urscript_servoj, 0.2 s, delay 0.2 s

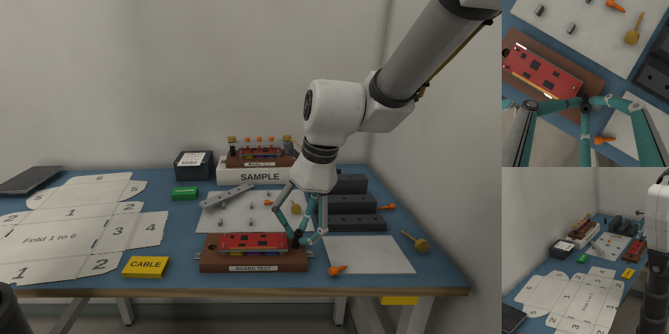R joints 58 101 -105 109 -92 33 -90, 277 -472 57, 19 13 -97, 9 -99 -12, 13, tips 0 -12 199, 11 7 199, -12 7 199. Torso joints 531. Base. Camera -218 -435 435, 91 11 -41, 10 -99 -4
servoj([1.0187, 1.7628, -1.8263, 1.8947, -1.6027, 0.5788, -1.5756])
rq_move(237)
set_thumb([0.000, -0.012, 0.199])
set_index([0.011, 0.007, 0.199])
set_middle([-0.012, 0.007, 0.199])
set_torso([0.531])
set_base([0.000, 0.000, 0.0000])

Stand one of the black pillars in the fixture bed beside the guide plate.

servoj([1.0266, 1.7136, -1.7720, 1.9067, -1.7178, 0.7198, -1.4266])
rq_move(255)
set_thumb([0.000, -0.003, 0.196])
set_index([-0.002, -0.001, 0.194])
set_middle([0.000, 0.000, 0.194])
set_base([0.000, 0.000, 0.0001])
